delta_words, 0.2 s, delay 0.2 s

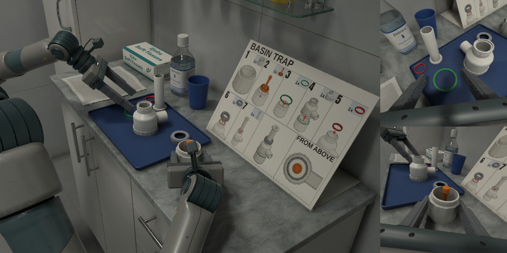R 9 630 831, -10 33 94, 99 0 10, 71. L -182 606 1099, 71 70 5, 7 0 -100, 94. Base. Camera 660, 1 54 84, 100 -2 0

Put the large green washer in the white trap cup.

R right 0 tipaway 0 close 10 L right 12 down 29 B500500500
